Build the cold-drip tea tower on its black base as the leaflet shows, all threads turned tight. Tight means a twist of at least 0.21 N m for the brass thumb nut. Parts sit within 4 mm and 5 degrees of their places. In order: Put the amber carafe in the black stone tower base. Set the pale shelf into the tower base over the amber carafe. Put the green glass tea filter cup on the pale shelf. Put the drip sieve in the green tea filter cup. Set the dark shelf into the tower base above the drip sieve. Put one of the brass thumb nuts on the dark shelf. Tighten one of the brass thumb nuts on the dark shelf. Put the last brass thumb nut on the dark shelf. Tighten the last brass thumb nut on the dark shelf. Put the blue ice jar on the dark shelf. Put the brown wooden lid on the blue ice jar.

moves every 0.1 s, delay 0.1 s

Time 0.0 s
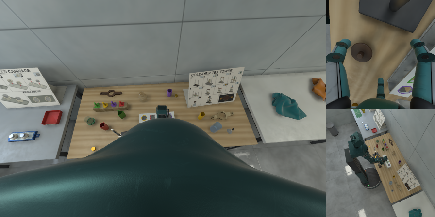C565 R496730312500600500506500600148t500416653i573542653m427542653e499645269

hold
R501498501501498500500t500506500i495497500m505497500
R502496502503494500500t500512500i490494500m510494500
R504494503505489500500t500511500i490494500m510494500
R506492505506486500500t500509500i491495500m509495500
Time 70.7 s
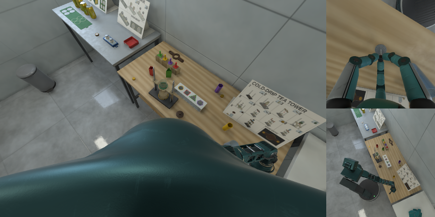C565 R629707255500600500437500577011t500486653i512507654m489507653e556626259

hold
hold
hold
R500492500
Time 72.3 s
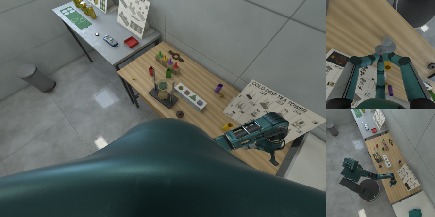C565 R617668280501600500422501562008t500488652i511506652m489506652e545633267

R476478544500488501500
R475479544500488500500
R474481544500487500500t500509496i488492494m511493494
R473483544500487501500t500510495i487492492m512493493
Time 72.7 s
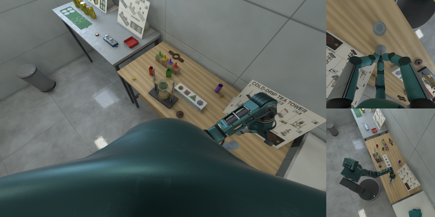C565 R606659299501600500412501547008t500488652i511506652m489506652e541632275

R473483545500487501500t500507497i491494495m508495496
R472484544501487500500t500508496i490493494m509494495
R471485544501486500500t500507497i491494495m508495496
R469487543500486501500i490493494m509494494
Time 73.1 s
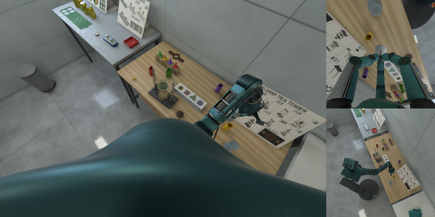C565 R594652317501600500404501529008t500487652i511506652m489506652e537631284

R469488543500486501500i491494495m508495495
R468488543500486501500i491494495m508495495
R467489543500487500500
R466490542501487500500
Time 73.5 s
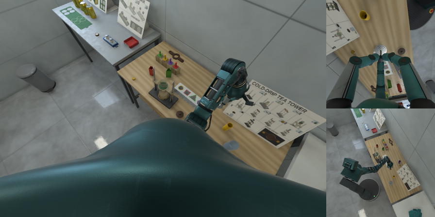C565 R581647336500600499400500509009t500487652i511506652m489506652e533628293

R465491541501487500500
R464492540501487501500i491493495
R462493539500487501500i491493495m508495496
R461494538500487500500i491493495m508495496
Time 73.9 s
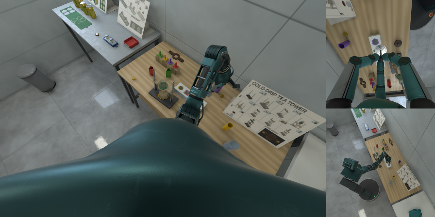C565 R566644353500600500401500490009t500487652i511506653m489506652e526625302

R460495538500487500500i491493495m508495496
R459495536501487500500i491493494m508494495
R458496534501487500500i491493494
R456498531501488501500i491493494
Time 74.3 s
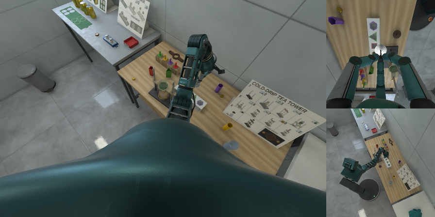C565 R549641369501600500404501471009t500487652i511506652m489506652e518620310

R454500529500488501500i491493495
R452501527500488500500i491493495
R451502524501488500500i491493495
R449504519501488500500i491493495m508495496
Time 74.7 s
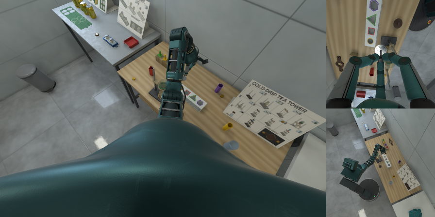C565 R529642381500600499411500455009t500487652i511506652m489506652e508616315

R449506514500488500500i491493495m508495496
R452507508500489500500i491493495m508495496
R458508503501490501500i491493494m508494495
R466508498501492501500i491493494m508494495
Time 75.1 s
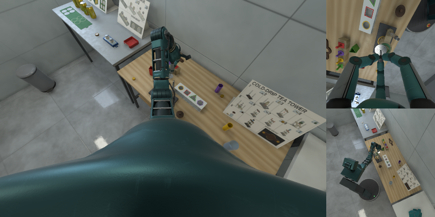C565 R509644386501600499420500440009t500487652i511506652m489506652e498615317

R475507495500494501500i491493494m508494495
R487504496i492493495m508494495
R495501499500499500500t500507496i492493495m508495495
R500500500i492493495m508495495
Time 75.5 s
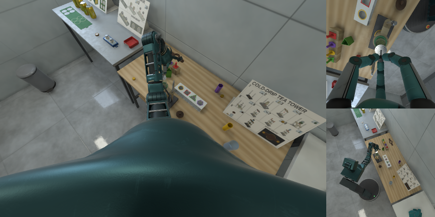C565 R500647385500600500424500435009t500487652i511506652m489506652e493618314

Ri492493495
Ri492493495m508495496
Ri492493495m507495496
Ri492493495m507495496
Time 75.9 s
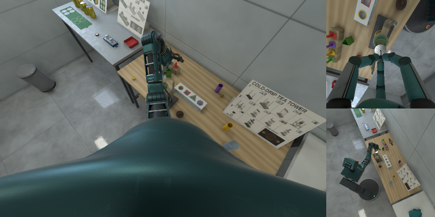C565 R500647385500600500424500435009t500487652i511506652m489506652e493618314

Ri492493495m508494496
Ri492493495m508494496
Ri492493495m508494496
R500502500i492493495m508494495
R500512500i492493495m508494495
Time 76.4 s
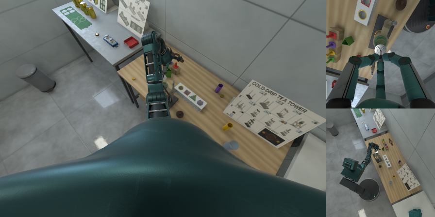C565 R500647385500600500424500435009t500487652i511506652m489506652e493618314

R500524500i492493495m508494495
R500531500i492493495m507494496
R500533500i492492495m507494496
R500530499i492492495m507494495
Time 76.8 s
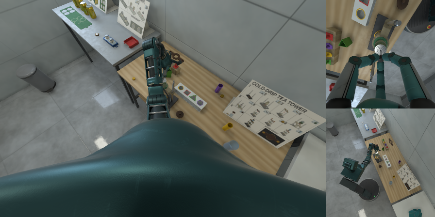C565 R500655385500600500424500435009t500487652i511506652m489506652e493620312

R500525500i492492495m508494495
R500519500i492492495m508494495
R500514500i492492495m507494496
R500508500i492492495m507494496
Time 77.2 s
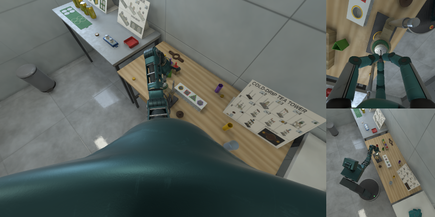C565 R500666385500600500424500435009t500487652i511506652m489506652e493623309

Ri492492495m507494496
Ri492492495m508494496
Ri492492495m508494496
Ri492492495m508494496
Ri492492495m508494495
Rt500505498i494494497m506496497
Rt500502499i498498499m502499499
Rt500499500i501500500m499500500
Rt500499500m499501500
Rt500498500i502501500m498501500
Rt500498500m498501500
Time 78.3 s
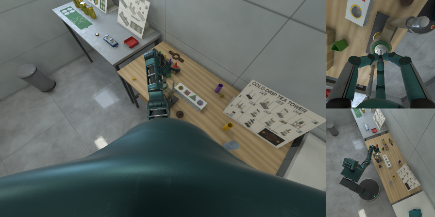C565 R500668385500600500424500435012t500486652i512507653m488507652e493623309

Rt500494500i505503500m495503500
Ri505503500m495503500
hold
hold
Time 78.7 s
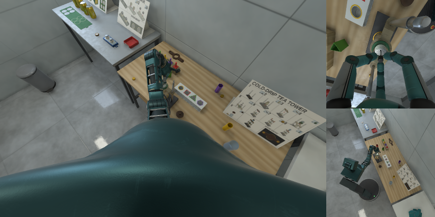C565 R500668385500600500424500435021t500481652i516509653m484509652e493623309

hold
hold
R500493500t500499500
R500486500t500497500i502501500m497502500
R500480500t500491501i507504500m492504500
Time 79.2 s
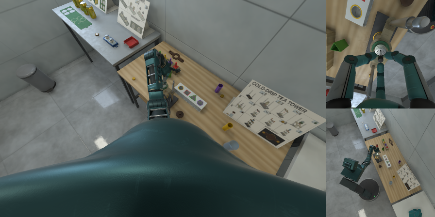C565 R500667385500600500424500435025t500479652i518511653m482510652e493623309

R501476499t500487500i512507500m488507500
R503471496500504500500t500484500i515509500m486508500
R506468492500508500500t500483500i516509500m484509500
R510468486500510500500t500483500i516509500m484509500
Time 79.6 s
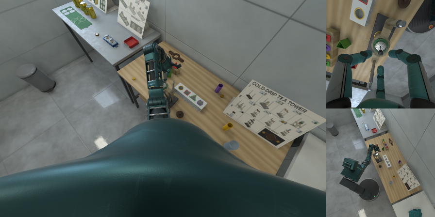C565 R500657384500600500423500436051t500466652i529517653m471517652e493621311

R513471481499511500500t500487500i512507500m487507500
R513477479499510500500
R511483482499509500500
R506492489
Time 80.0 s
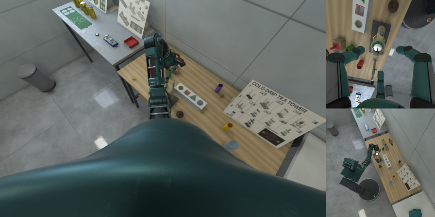C565 R505645377500600501414500448087t500448653i545526653m455526653e495621311

hold
hold
R500500500500500500500
hold
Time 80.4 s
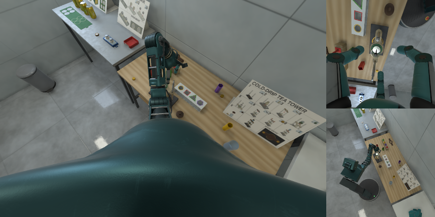C565 R506643374500600500412500452089t500447652i546526653m454527653e495622311

hold
R500500500
B503500505
B509500515
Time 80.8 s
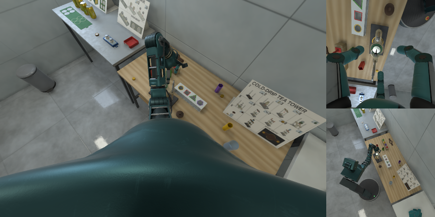C565 R506643374500600500412500452089t500447652i546526653m454527653e495622311

B515500527
R498501503 B521501537
B527501547
B533502555
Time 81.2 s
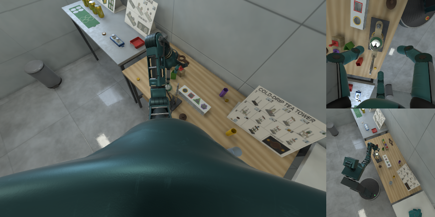C564 R506643375500600500412500452089t500447652i546526653m454527653e495622312

R499501501 B537502562
B541503569
B544503574
B546503579
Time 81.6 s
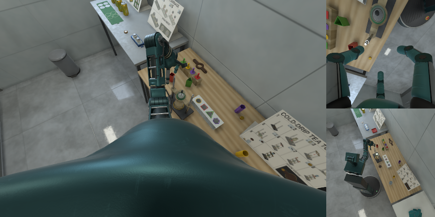C565 R506643374500600500412500452089t500447652i546526653m454527653e495621311

B548504581
B548504582
R498500500 B548504580
B547504578
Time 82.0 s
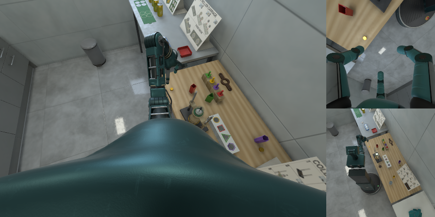C565 R506643374500600500412500452089t500447652i546526653m454527653e495621311

B545503575
B541503570
B537503564
R500499498 B533502556
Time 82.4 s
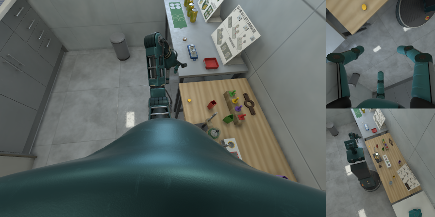C565 R506643374500600500412500452089t500447652i546526653m454527653e495621310

B529502546
R501499498 B523501538
B517501529
R502499499 B510501518
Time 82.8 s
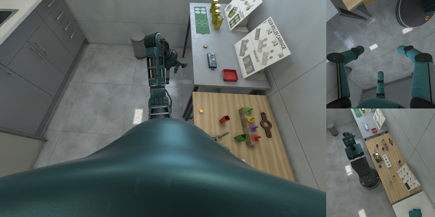C565 R506643374500600500412500452089t500447652i546526653m454527653e495621310

B505501508
B503501498
R501499498 B505501489
B510501480
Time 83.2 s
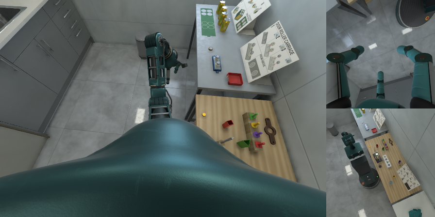C565 R506643374500600500412500452089t500447652i546526653m454527653e495621311

B515500470
R501502503 B520500460
B523500451
B527499444
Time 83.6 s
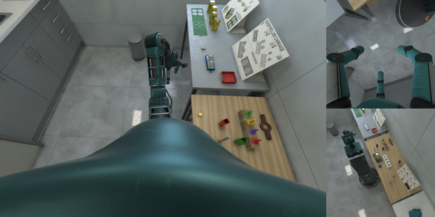C565 R507643374500600500412500452089t500447652i546526653m454527653e495622311

R502500499 B531499435
R502500500 B534498429
B536497422
B538497418
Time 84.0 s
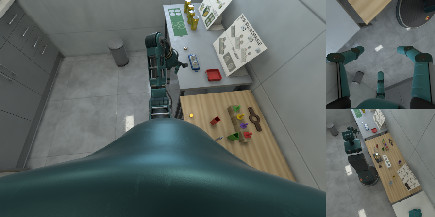C564 R507643375500600500412500452089t500447652i546526653m454527653e496622311

R501500500500501500500 B541496416
B543496413
B544496411
B544496412
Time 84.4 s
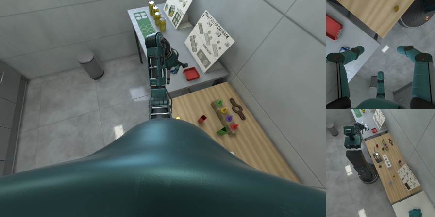C565 R507643374500600500412500453089t500447652i546526653m454527653e496622311

B544496412
R501500500 B544495413
B543496415
B541496420
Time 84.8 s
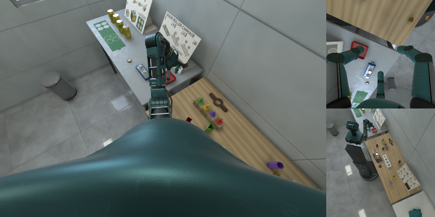C565 R507643374500600500412500453089t500447652i546526653m454527653e496622311

B540496424
B538496428
B534497435
B531497441
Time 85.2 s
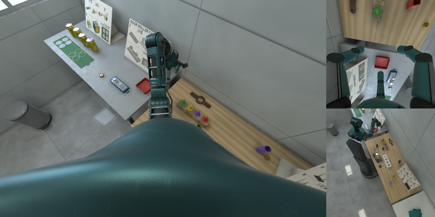C565 R507643374500600500412500453089t500447652i546526653m454527653e496621311

B528497448
B525498455
R499499499 B521498462
B517498469
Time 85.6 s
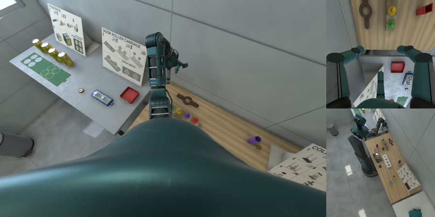C565 R507643374500600500412500453089t500447652i546526653m454527653e495622311

B512498477
R499499499500499500500 B508498485
R498499498
hold
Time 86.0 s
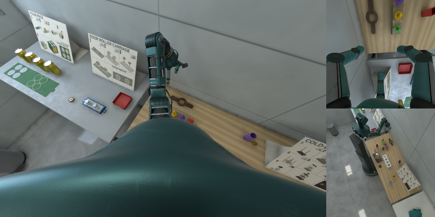C565 R507643374500600500412500453089t500447652i546526653m454527653e495621310

hold
hold
hold
hold
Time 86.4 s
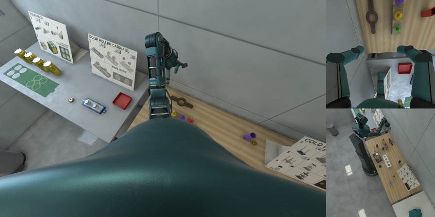C565 R506643374500600500412500452089t500447652i546526653m454527653e495622311

hold
hold
hold
B500500500
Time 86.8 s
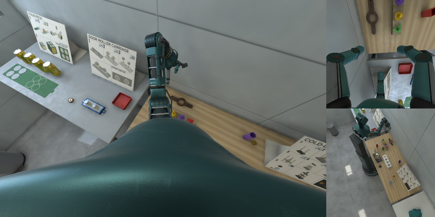C565 R506643374500600500412500452089t500447652i546526653m454527653e495622311

R500503500e500503500
R500509500e500509500
R500516500e500516500
R500522500e500521499
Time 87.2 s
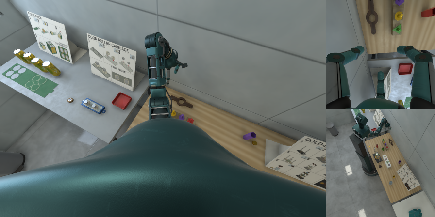C565 R506643374500600500412500452089t500447652i546526653m454527653e495622311

R500527500e500523498
R500525500e500523498
R500521500e500521500
R500519500e500521501
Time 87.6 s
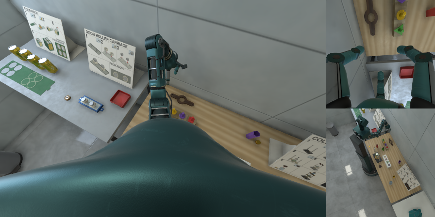C565 R506645374500600500412500452089t500447652i546526653m454527653e495622310

R500522500e500522500
R500522500e500522500
R500522500e500522500
R500522500e500522500
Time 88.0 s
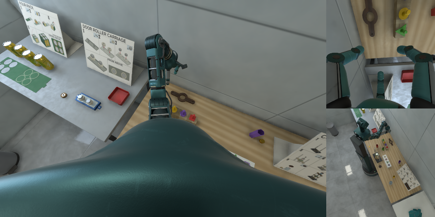C565 R506645374500600500412500452089t500447652i546526653m454527653e495622310

R500521500e500522500
R500521500e500522500
R500520500e500522501
R500516500e500520502
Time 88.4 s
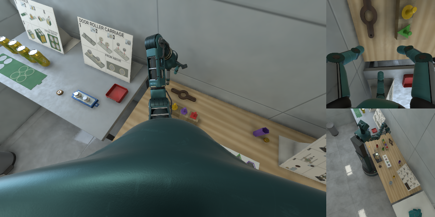C565 R506644374500600500412500452089t500447652i546526653m454527653e495622310

R500510500e500513502
hold
hold
hold
